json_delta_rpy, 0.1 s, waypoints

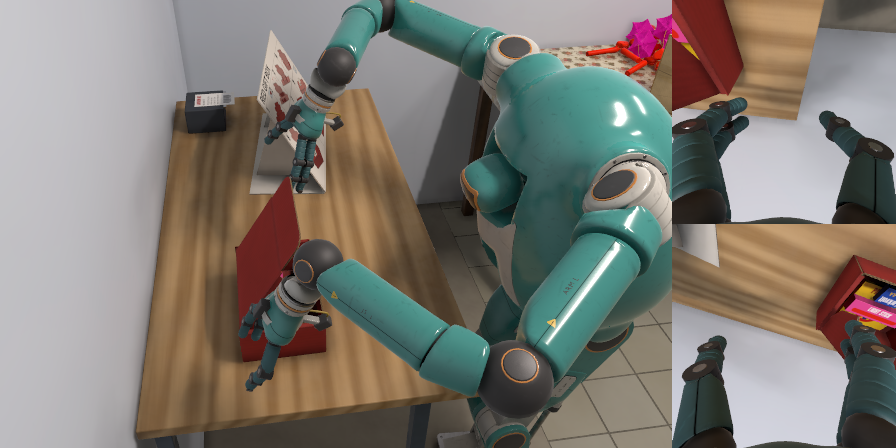R 519 -206 218, 48 -5 -88, -29 93 -21, 126, tips 0 -75 146, 12 74 147, -12 74 147. L 606 219 122, 47 -9 -88, 2 100 -9, 80, tips 0 49 146, 12 -48 147, -12 -48 147. Base. Camera 560 887 915, -11 -78 -62, -99 14 0

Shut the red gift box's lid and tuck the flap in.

{"right": {"position": {"x": 18.4, "y": 24.6, "z": 70.6}, "rotation": {"roll": 0.2, "pitch": 10.6, "yaw": 12.6}, "thumb": {"thumb_x": 0.0, "thumb_y": -0.2, "thumb_z": -0.5}, "index": {"index_x": 0.0, "index_y": -0.1, "index_z": 0.0}, "middle": {"middle_x": 0.0, "middle_y": -0.1, "middle_z": 0.0}}, "left": {"position": {"x": 61.8, "y": -31.6, "z": -25.2}, "rotation": {"roll": -5.4, "pitch": 6.1, "yaw": -3.3}, "grip": 0.64, "thumb": {"thumb_x": 0.0, "thumb_y": 0.4, "thumb_z": 0.5}, "index": {"index_x": 0.0, "index_y": 0.2, "index_z": 0.5}, "middle": {"middle_x": 0.0, "middle_y": -0.3, "middle_z": 0.0}}, "base": {"forward": 0.1, "left": -0.3, "turn_left": 0.0}}
